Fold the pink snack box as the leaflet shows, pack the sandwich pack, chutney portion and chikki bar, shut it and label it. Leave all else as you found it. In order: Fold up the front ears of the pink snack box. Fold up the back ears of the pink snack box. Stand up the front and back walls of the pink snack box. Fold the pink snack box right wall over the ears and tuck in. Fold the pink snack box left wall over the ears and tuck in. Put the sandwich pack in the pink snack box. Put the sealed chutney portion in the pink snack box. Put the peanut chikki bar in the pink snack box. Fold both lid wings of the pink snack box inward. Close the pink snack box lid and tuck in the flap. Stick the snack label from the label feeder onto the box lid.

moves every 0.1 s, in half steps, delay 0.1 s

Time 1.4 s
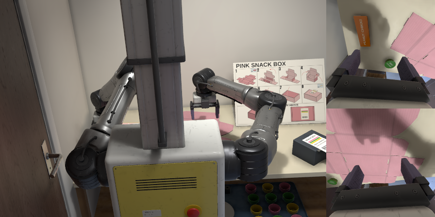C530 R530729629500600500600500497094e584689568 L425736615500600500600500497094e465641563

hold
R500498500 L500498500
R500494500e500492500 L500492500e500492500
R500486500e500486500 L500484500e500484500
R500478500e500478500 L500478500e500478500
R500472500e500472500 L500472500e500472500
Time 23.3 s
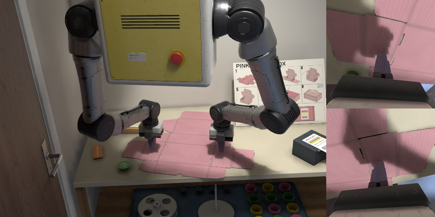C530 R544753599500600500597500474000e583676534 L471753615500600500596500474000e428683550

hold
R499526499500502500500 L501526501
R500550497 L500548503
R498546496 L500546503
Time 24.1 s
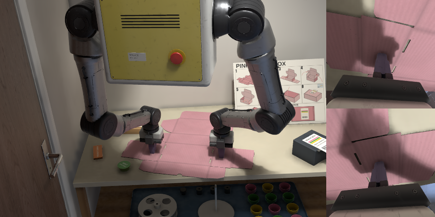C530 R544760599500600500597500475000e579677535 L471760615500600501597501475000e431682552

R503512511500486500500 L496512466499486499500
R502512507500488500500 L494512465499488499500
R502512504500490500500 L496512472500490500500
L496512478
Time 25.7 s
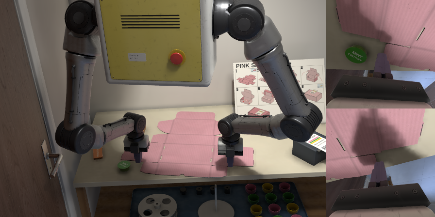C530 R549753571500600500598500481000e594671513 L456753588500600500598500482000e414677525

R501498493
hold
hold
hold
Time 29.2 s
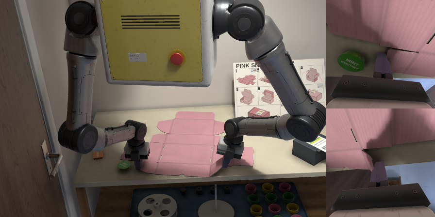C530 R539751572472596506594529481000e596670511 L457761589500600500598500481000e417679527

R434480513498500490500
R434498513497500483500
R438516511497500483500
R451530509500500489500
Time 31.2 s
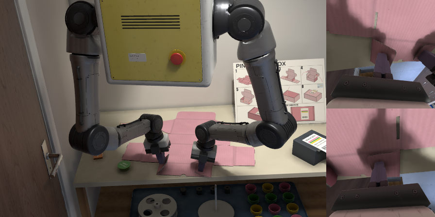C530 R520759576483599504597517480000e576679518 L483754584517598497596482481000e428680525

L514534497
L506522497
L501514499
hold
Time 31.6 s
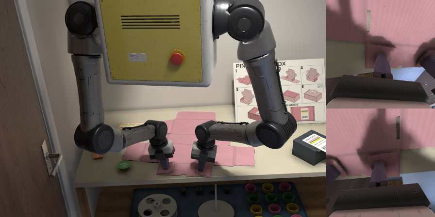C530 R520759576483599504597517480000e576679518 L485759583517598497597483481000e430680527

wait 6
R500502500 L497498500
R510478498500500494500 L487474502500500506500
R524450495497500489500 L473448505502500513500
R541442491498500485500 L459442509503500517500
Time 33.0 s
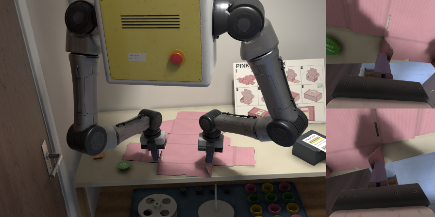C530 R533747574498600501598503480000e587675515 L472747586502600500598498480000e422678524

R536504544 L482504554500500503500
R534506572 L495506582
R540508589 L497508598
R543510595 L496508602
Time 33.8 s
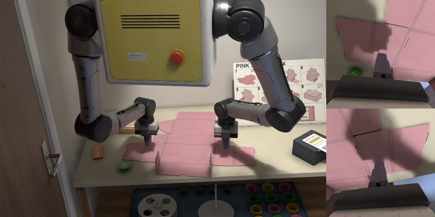C530 R551750604500600500598500480000e586673539 L467751621500600500598500480000e428682555

R542508590 L495508599
R535506574501500499500 L497506579
R523504551 L497504557
R511504524 L497504527
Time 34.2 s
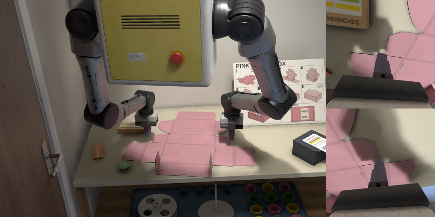C530 R559752622500600500598500480000e583671552 L466752640500600500598500480000e432680571

R505502507 L500502508
hold
hold
hold
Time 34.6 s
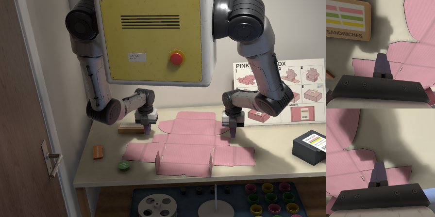C530 R560752623500600500598500480000e583670553 L466752642500600500598500480000e433680572

hold
R500500500
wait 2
R501514501 L501514501
R503530503 L503530500
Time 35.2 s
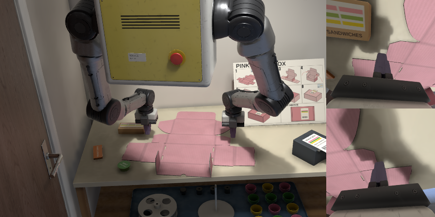C530 R560753624500600500598500480000e582671554 L466753642500600500598500480000e433680573

R503538503 L506536500
R501534501 L506534500
R503526500 L504526501500498500500
R501514501 L504516498
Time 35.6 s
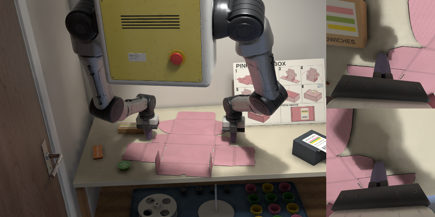C530 R561761624500600500598500480000e578671557 L467761642500600500598500481000e436679575

R493506502 L510506498
R486500503 L515500498
R486496503 L513496498
R490490502 L507490498
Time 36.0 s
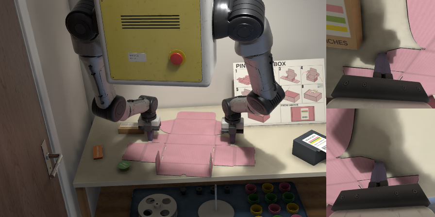C530 R560761624501600500598499480000e576671557 L468761642500600500598500481000e438679576

R490482502 L510482498
R487476502 L511476497
R483472503 L514472497
R485476502 L514476497
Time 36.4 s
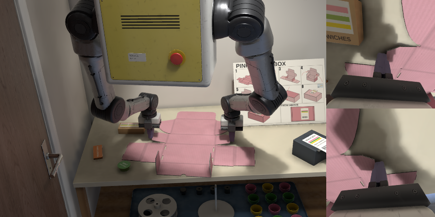C530 R559756625501600500598499481000e579671556 L469756642499600500598501481000e437679574

R500506500 L501506499
R513536498 L487536502
R504536498 L492536500
R494516500502500504500 L503518500
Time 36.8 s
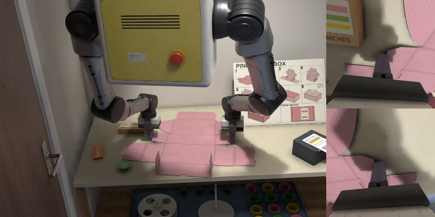C530 R560760624500600500598500480000e577671557 L468760642500600500598500481000e437679575

R487492502503500517500 L508504500
R480476504505500530500
R473468505507500534500 L507500498
R465464506507500534500
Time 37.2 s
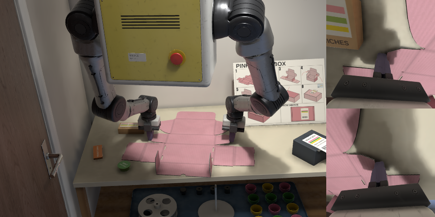C530 R558757625485599503597516481000e580671554 L468761642499600500598501481000e437679576

R454462509507500528500
R444464511504500520500e501500496
R428472513502500504500
R434480513498502490500
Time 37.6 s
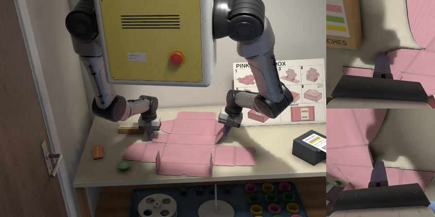C530 R548749627473596505594528482000e581671552 L469761642500600500598500481000e438679576

R434498513498502485500
R441518511497500483500
R451532509
R463538507498500496500
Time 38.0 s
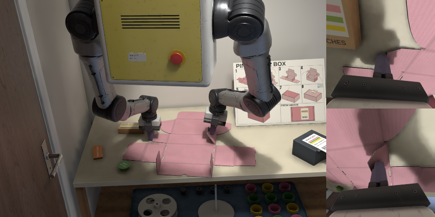C530 R535752629482598504597518481000e570672558 L469761642500600500598500481000e438679576

R476538502
R485534502 L501498499500500497500
R493524502 L507488498498500485500
R497514500 L514476497493500472500
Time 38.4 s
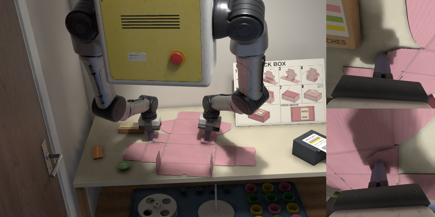C530 R531759630483599503597517481000e563672562 L470760642505600499598495481000e437679575

L522468496493500466500
L530464495494500468500
L539464493495500473500
L551466490498500482500
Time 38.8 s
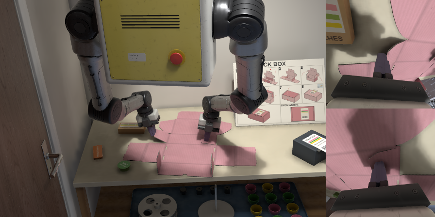C530 R531759630483599503597517481000e563672562 L474752641526596495595474482000e434680572

L565472486500500497500
L566482485502500510500
L566498487503500517500
L560518488502500518500
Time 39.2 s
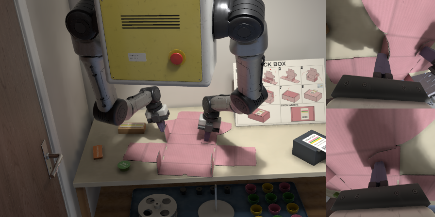C530 R531759630483599503597517481000e563672562 L487749638522597496596477481000e442680570

L549532491
L537540493502500504500
L521538495
L513534495
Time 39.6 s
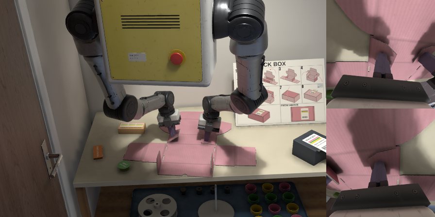C530 R531759630483599503597517481000e563672562 L496756637517598497597483481000e450678574

L506524497
L501514499
L500506500
hold
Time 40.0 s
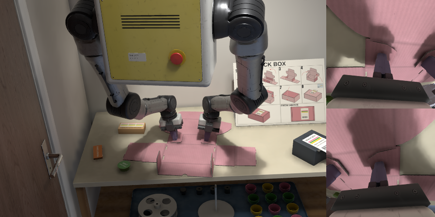C530 R531759630483599503597517481000e563672562 L497759637517598497597483481000e451677575

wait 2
R500502500 L497498500
R510476498500500494500 L487474502500500506500
R524450495500500489500 L476448505502500513500
R544442491498500485500 L461442507502500515500
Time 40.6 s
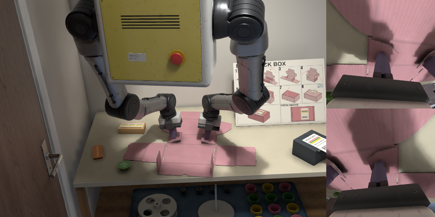C530 R533754630487599503597513481000e567672560 L494754637513599497597487481000e449679573

R556454489497500483500 L448454509503500517500
R563472488497500483500 L434472513503500517500
R563490482497500486500 L434488510503500514500
R538502465497500492500e536498476 L453498489
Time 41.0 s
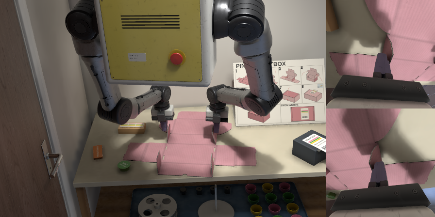C530 R546747627499600501598501480000e577672556 L482747639502600500598498481000e441680571

R508506444 L477502463500500503500
R488510421 L489506438499502499500
R485514404 L491506427498504496500
R482514399 L501508422497508492500
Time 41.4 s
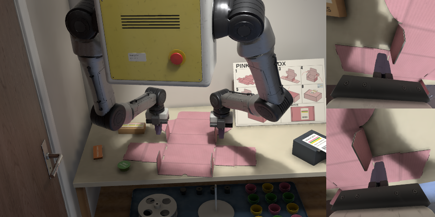C530 R546749612500600500598500480000e582674544 L478748628502600500598498480000e436682560

R480512397 L518510427495510487500
R482512399 L543512442495510485500
R483514400 L563512455494510483500
R483512400 L573514462494510483500
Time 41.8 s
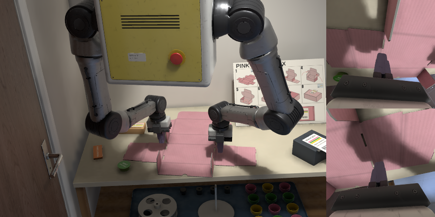C530 R541751590500600500598500480000e586675527 L486750615512599495595487473000e436683552

R483512400e513496433 L574512467495512485500
R482514399e512494434 L574514467495512485500
R479514402e507494436 L575512469495510485500
R471512405 L575512469495510485500
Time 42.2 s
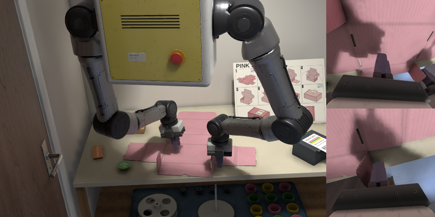C530 R538754568500600500598500480000e588674513 L502753608523597490591475466000e444682551

R461510421 L571512467495512485500
R453506457 L558510472495512485500
R452502491 L542506481495510485500
R469500507 L521502492
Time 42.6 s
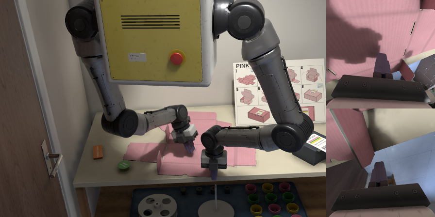C530 R528755558500600500598500480000e583676506 L515755602533593484584464460000e450682552

R489500503 L507502498
hold
L500500500
hold
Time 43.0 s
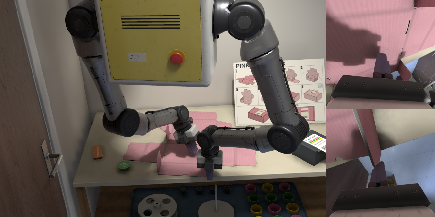C530 R527755558500600500598500480000e582676507 L516755602534593484584463460000e450682552

hold
hold
R507500504 L504516498
R512500511 L508530500
R512500514 L508532500
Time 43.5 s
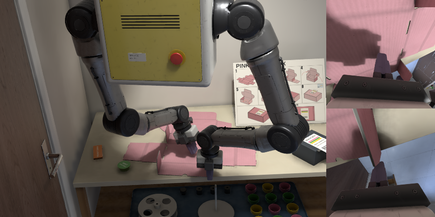C530 R528755558500600500598500480000e582676507 L516757602533593484584463460000e452681554

R506496514 L503524500
R502486513497498500500 L498518496
R502472515 L497520492500500500500
R507458528496500502500
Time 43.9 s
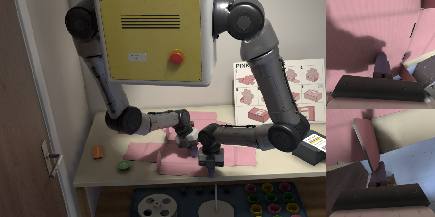C530 R529754561500600499598500481000e583676509 L517760602534593484583463459000e452681555

R509448541493500502500 L498518490
R511448556493500502500
R513454569494500500500e508502553
R514466576494502500500 L497518492
